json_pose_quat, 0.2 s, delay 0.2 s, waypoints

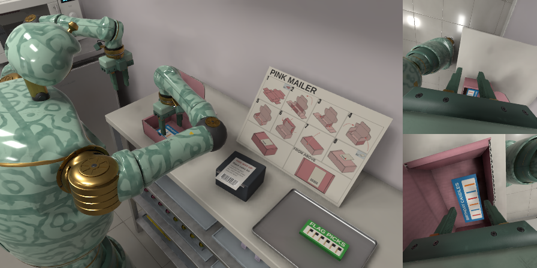R 471 17 67, 0 1 -100, -100 1 0, 64. L 416 244 173, -1 0 -100, 100 -1 -1, 36. Base. Camera -44 -702 775, 52 56 -65, 73 -68 0
{"right": {"position": [0.471, 0.017, 0.067], "rotation": [0.002, -0.704, 0.711, 0.005], "gripper": 0.064}, "left": {"position": [0.416, 0.244, 0.173], "rotation": [0.002, -0.709, -0.705, 0.005], "gripper": 0.036}, "base": [0.000, 0.000, 0.000]}

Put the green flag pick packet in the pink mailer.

{"right": {"position": [0.471, -0.056, 0.103], "rotation": [0.003, -0.700, 0.714, 0.000]}, "left": {"position": [0.416, 0.243, 0.173], "rotation": [0.002, -0.706, -0.709, 0.002], "gripper": 0.035}}
